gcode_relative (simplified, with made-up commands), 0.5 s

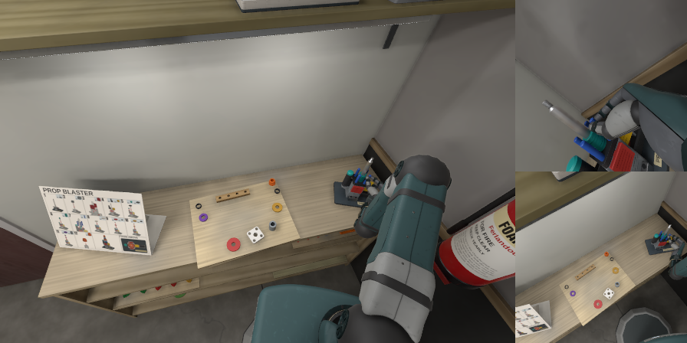R 655 -171 177, 95 31 -6, 30 -95 -7, 0, tips 18 36 125, 16 56 126, 6 44 69. Base. Head 11 51. Camera 14 187 927, 61 12 -78, 19 -98 0

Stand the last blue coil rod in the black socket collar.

G91 G1 X0.4 Y0.5 Z5.7
M100 (thumb) -1.6 -0.1 0.1
